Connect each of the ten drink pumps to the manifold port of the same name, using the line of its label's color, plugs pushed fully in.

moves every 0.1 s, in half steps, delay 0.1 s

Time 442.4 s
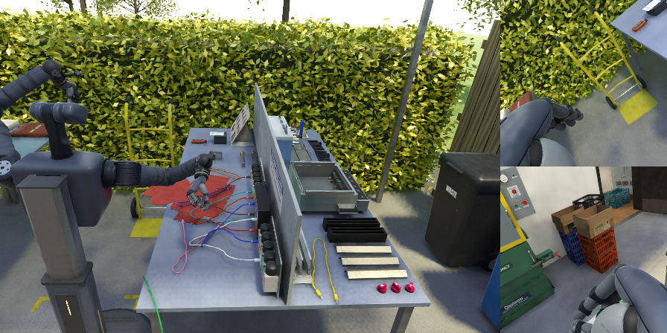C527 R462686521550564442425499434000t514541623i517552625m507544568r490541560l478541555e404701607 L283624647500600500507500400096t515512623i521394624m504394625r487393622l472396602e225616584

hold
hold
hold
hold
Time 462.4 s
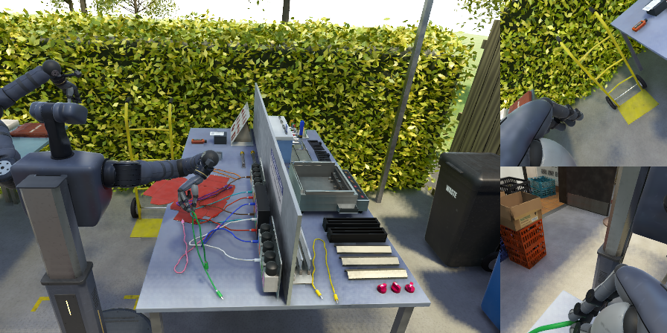C527 R447688519515586450404500471000t514537626i524550625m506552626r490543556l478542551e421687606 L283624647500600500507500400096t515512623i521394624m504394625r487393622l472396602e225616584

hold
hold
R500500500
hold
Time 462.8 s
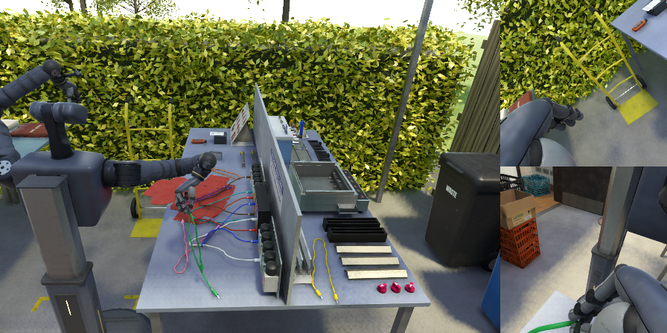C527 R444690520513586451404499473000t514537626i524550625m506552626r490543556l478542551e419687607 L283624647500600500507500400096t515512623i521394624m504394625r487393622l472396602e225615584

hold
hold
hold
hold
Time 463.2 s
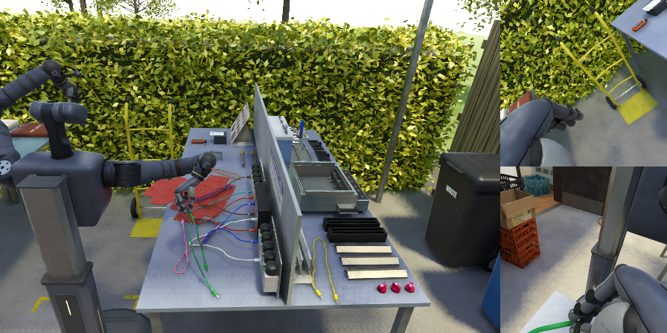C527 R444690521513586452404499473000t514537626i524550625m506552626r490543556l478542551e419687607 L283624647500600500507500400096t515512623i521394624m504394625r487393622l472396602e225615584

R498502502
R483512515496506497500e474508512
R468526531490514496500e445504527
R459532539490516496500e432502531
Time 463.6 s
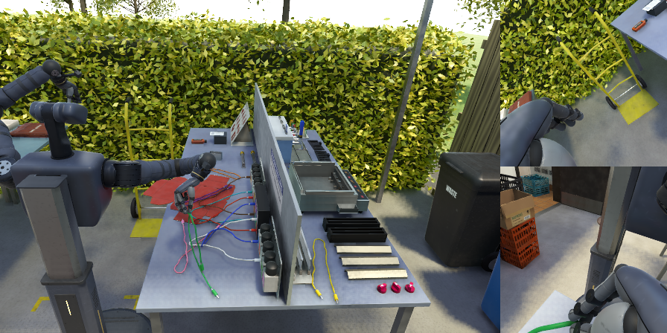C527 R442691522513586450403500475000t514537626i524550625m506552626r490543556l478542551e417688608 L283624647500600500507500400096t515512623i521394624m504394625r487393622l472396602e225616584

R454534543490516498500e428492528
R454534543490516498500t502517495m500493497e422478531
R456536541492512499500e420480527
R456538541492506501500t502519494i498492497m499492496e415486520
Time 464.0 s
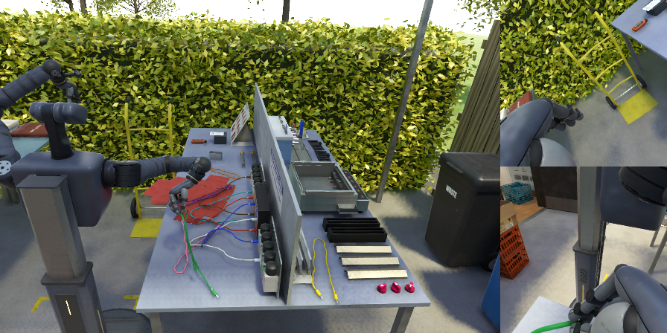C527 R434698530509582443401500485000t514537626i524550625m506552626r490543556l478542551e400686615 L283624647500600500507500400096t515512623i521394624m504394625r487393622l472396602e225615584

R456540541492502501500t502521493i497491496m499491495e413494511
R461548540496502499500t502523492i497490496m499490495e422500505
R467556539t502525491i496490496m499489494e434486505
R471560538t503527490i496489496m498488494e444468506
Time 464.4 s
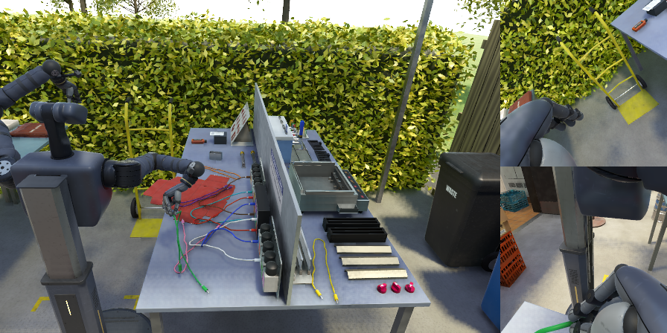C527 R423708540507578437401500490000t515537626i524549625m507552626r490543556l478542551e381685618 L283624647500600500507500400096t515512623i521394624m504394625r487393622l472396602e225616584

R473562536504500501500e458456507
R473564536510500502500e470450509
R476562534514500500500i496488495e484444509
R479562529518500501500e503446509
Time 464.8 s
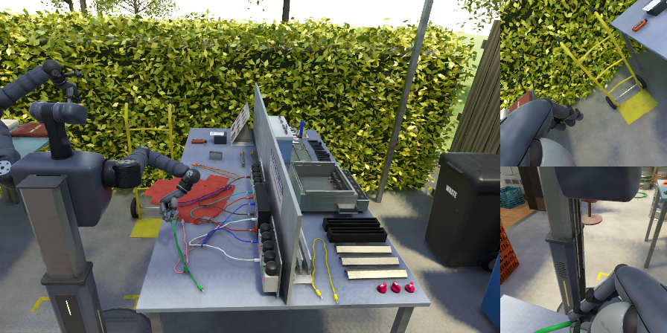C527 R416722548506580440401500490000t515537626i525550626m507553626r490543556l478542551e371677619 L283624647500600500507500400096t515512623i521394624m504394625r487393622l472396602e225616584

R482564521520500501500e519454507
R489566514518500501500e537460507
R494566509518500501500e550470505
R497568508516500501500e542492503
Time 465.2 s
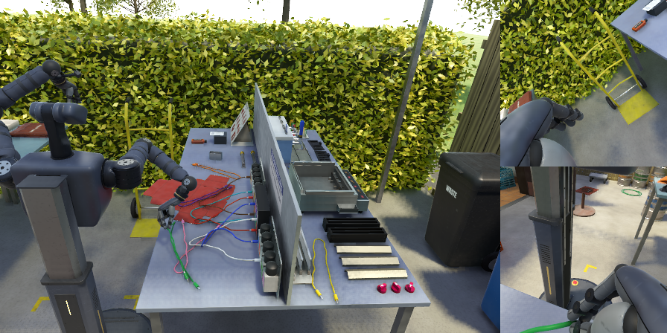C527 R412737553505587450401500490000t515537626i525550626m507553627r490543556l478542551e375667621 L283624647500600500507500400096t515512623i521394624m504394625r487393622l472396602e225616584

R495568507514500502500
R494566509512500502500
R494566509510500500500
R495564507508500499500
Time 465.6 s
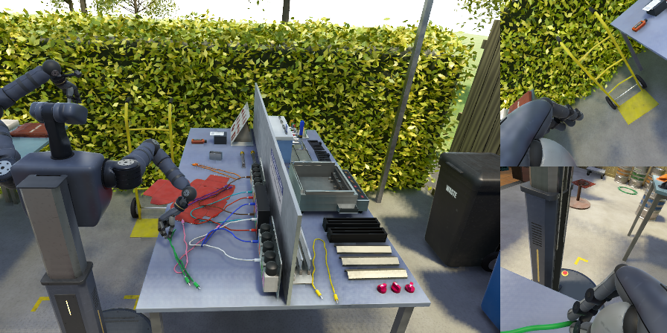C527 R411753555504591460401500490000t515537626i525550626m507553627r490543556l478542551e382669621 L283624647500600500507500400096t515512623i521394624m504394625r487393622l472396602e225616584

R495556505508500501500
R497532504
Rt502524491i495490496m498489494
Rt502522492i496491496m498490495
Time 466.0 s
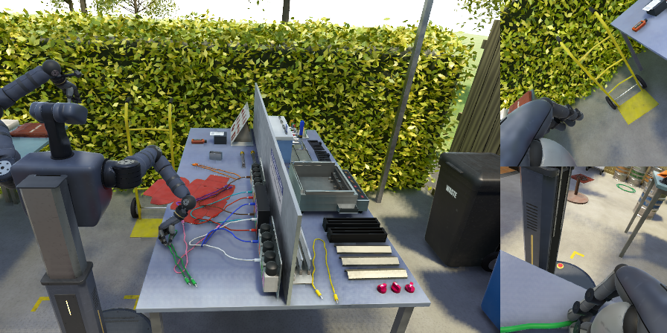C527 R410765557504593464401500490000t515537626i525549626m507553627r490543556l478542551e384676620 L283624647500600500507500400096t515512623i521394624m504394625r487393622l472396602e225616584

Rt501516495i497493497m499493496
hold
hold
hold
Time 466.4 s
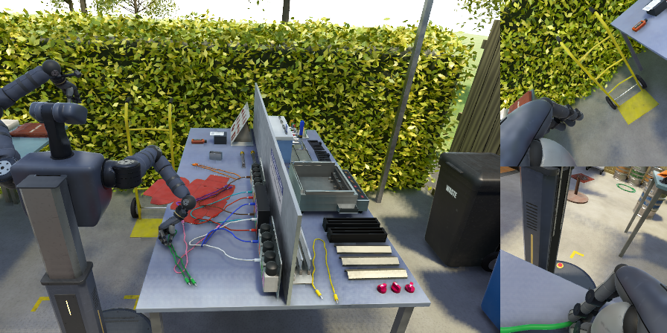C527 R410764557504593464401500490000t514537626i524549625m507553626r490543556l478542551e384676620 L283624647500600500507500400096t515512623i521394624m504394625r487393622l472396602e225616584

Rt501512496i499498499m499496497r500499501l501499501
Rt501500498i500508501m499506499r500499502l501498504
Rt501490498i500517501m499514499r500497506l500499505
Rt501488499i501520501m500516500r500498506l500499505
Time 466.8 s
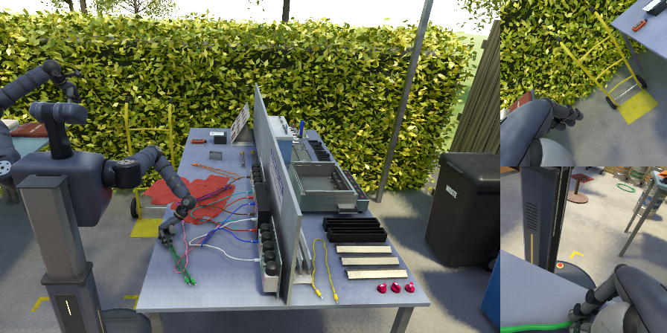C527 R410764557504593464401500490000t514537626i524549625m507553626r490543556l478542551e384676620 L283624647500600500507500400096t515512623i521394624m504394625r487393622l472396602e225616584

Rt501487500i500517499m500513500r500499504l500499503
Rt500494500i499509499m500505500r500500502l500500502
Ri499503499r500500502l500500502
Rr500500502
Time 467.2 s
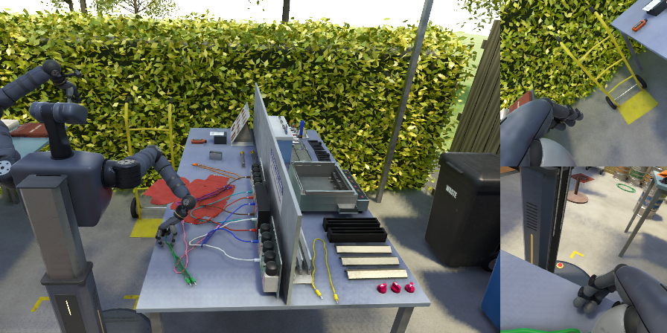C527 R410764557504593464401500490030t515524624i524570626m506570625r490540563l478540557e384676620 L283624647500600500507500400096t515512623i521394624m504394625r487393622l472396602e225616584

Ri500499500r500500502
Rr500500502l501500501
hold
Rl501499501
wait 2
R506478499
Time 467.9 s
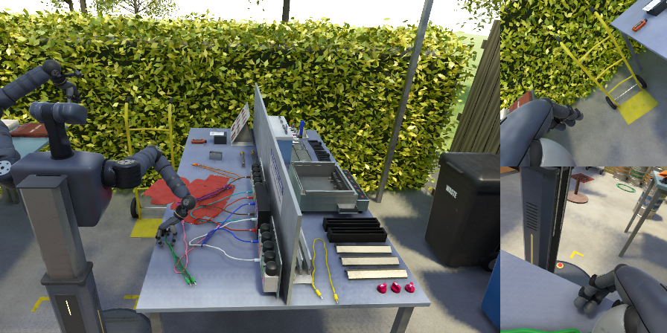C527 R410764557504593464401500490030t515524624i524569626m506569625r490540566l479539559e384676620 L283624647500600500507500400096t515512623i521394624m504394625r487393622l472396602e225616584

R512456500
R516442501
R516436501e505454505
R514440500
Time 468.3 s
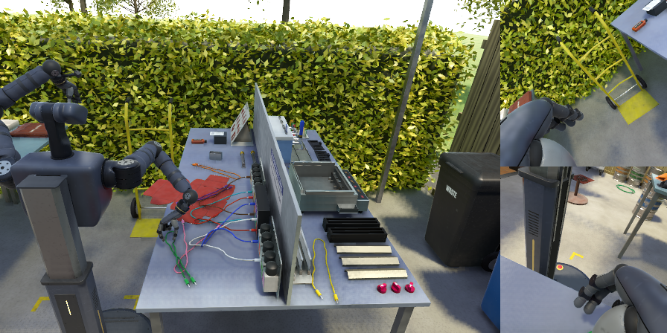C527 R413754557504593465401500490030t515524624i524569626m506569625r490540566l479539560e384671621 L283624647500600500507500400096t515512623i521394624m504394625r487393622l472396602e225616584

R514452500
R508472499
hold
hold
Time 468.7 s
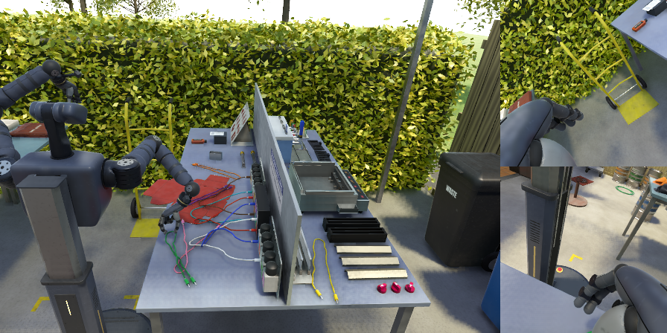C527 R415746557504593465401500490030t515524624i524569626m506569625r490540566l479539560e385664621 L283624647500600500507500400096t515512623i521394624m504394625r487393622l472396602e225615584

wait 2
Ri500501500
Rt500496501i500506501m500496498
Rt499486502i497518502m499483486
Rt500473501i495526501m499477470
Rt501471499i494527498m500480459
